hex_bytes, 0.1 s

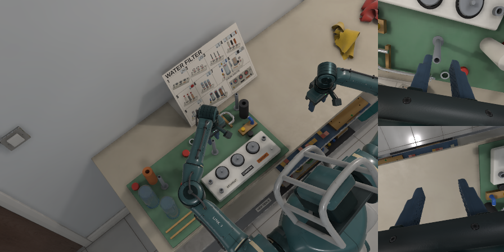R 327 1329 769, 1 100 0, -78 1 -62, 53. L -90 1399 676, 1 100 -1, -78 0 -62, 28. Base. Camera 2393, -12 88 47, 99 13 0

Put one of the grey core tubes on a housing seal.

8008008008008008008387E77F783B800800800BDE800800800
